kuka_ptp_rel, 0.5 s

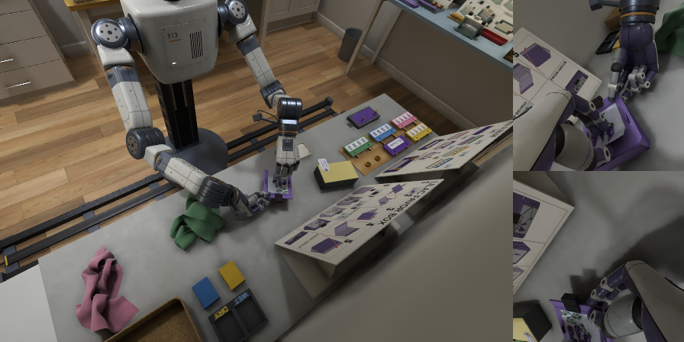R joints 53 9 -27 57 65 -80 99, 696 -7 48, -1 98 -17, 28 -16 -94, 0, tips 15 38 124, 23 52 125, 6 52 125, -10 43 56, -22 42 51. L joints 43 13 -27 93 33 -78 -1, 652 70 72, 17 -8 -98, -82 55 -18, 18, tips 15 -28 125, 24 -61 125, 6 -61 125, -10 -40 66, -21 -39 59. Torso joints 583. Base. Camera 964 -326 802, -41 38 -83, 55 83 11

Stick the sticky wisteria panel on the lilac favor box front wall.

R: PTP_REL {A1 0.01, A2 0.03, A3 0.01, A4 0.08, A5 0.01, A6 -0.05, A7 0.06}
L: PTP_REL {A1 7.94, A2 -1.18, A3 -5.05, A4 -8.50, A5 2.68, A6 -8.06, A7 1.81}
L: GRIP(15.4)
L: SET_thumb({thumb_x 0.0, thumb_y -2.1, thumb_z -0.2})
